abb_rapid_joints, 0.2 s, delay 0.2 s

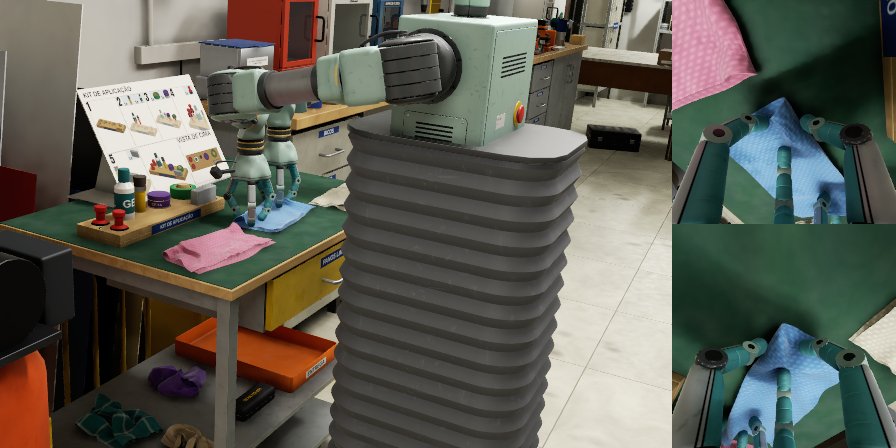R joints 76 33 -98 81 -124 88 16, 540 -205 818, -4 0 -100, -99 -13 4, 40, tips 0 -30 147, 24 14 147, -23 13 147. L joints 77 2 -102 68 -122 90 49, 511 -42 818, -5 0 -100, 99 12 -5, 41, tips 0 29 147, 24 -14 147, -24 -14 147. Torso joints 402. Base. Camera -469 1428 1382, 44 -85 -31, -88 -48 6
T_ROB_R: MoveAbsJ [75.9,32.7,-97.8,80.5,-123.7,88.3,16.4], vmax, fine, tool0;
T_ROB_R: g_MoveTo 40.0;
T_ROB_R: Set_thumb [0.0,-30.0,147.1];
T_ROB_R: Set_index [23.8,13.7,146.7];
T_ROB_R: Set_middle [-23.0,13.3,147.0];
T_ROB_L: MoveAbsJ [76.8,1.5,-101.7,68.4,-122.5,89.7,49.4], vmax, fine, tool0;
T_ROB_L: g_MoveTo 40.6;
T_ROB_L: Set_thumb [0.0,29.4,146.9];
T_ROB_L: Set_index [24.1,-13.7,146.9];
T_ROB_L: Set_middle [-24.3,-13.6,146.7];
Set_torso [402.2];
Set_base [0.0,0.0,0.0];

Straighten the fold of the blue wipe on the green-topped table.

T_ROB_R: MoveAbsJ [75.8,32.6,-97.9,80.0,-123.2,88.6,15.8], vmax, fine, tool0;
T_ROB_R: g_MoveTo 24.0;
T_ROB_R: Set_thumb [0.0,-20.2,147.3];
T_ROB_R: Set_index [17.1,9.5,146.7];
T_ROB_R: Set_middle [-15.4,8.8,147.1];
T_ROB_L: MoveAbsJ [76.7,1.5,-101.6,68.2,-122.2,89.7,49.1], vmax, fine, tool0;
T_ROB_L: g_MoveTo 24.2;
T_ROB_L: Set_thumb [0.0,20.2,147.0];
T_ROB_L: Set_index [15.9,-9.4,147.1];
T_ROB_L: Set_middle [-16.7,-9.7,146.8];
Set_base [-0.1,0.0,0.0];
